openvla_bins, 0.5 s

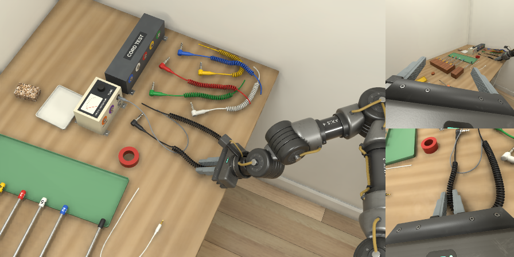R 27 104 1346, -72 9 69, 34 -82 46, 15. L -218 590 719, -41 -77 49, 87 -17 46, 110. Base. Camera 2025, 3 -48 -88

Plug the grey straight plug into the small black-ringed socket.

131 133 126 129 123 119 29 128 128 128 128 128 128 255 128 128 128
